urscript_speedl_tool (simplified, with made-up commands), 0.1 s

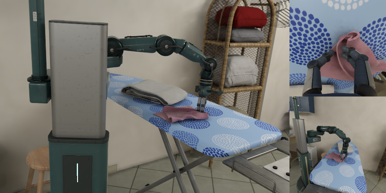R 304 458 1349, -4 100 -8, -41 -9 -91, 16, tips 0 -16 122, 10 15 123, -10 14 123. Camera 1385, 2 29 96, 100 -6 0

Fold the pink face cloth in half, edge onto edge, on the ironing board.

speedl(in_tool([-0.003, 0.014, 0.000, 0.00, 0.00, 0.00]), a=5)
rq_move(235)
set_thumb([0.000, 0.012, 0.000])
set_index([0.000, -0.013, 0.000])
set_middle([0.000, -0.014, 0.000])
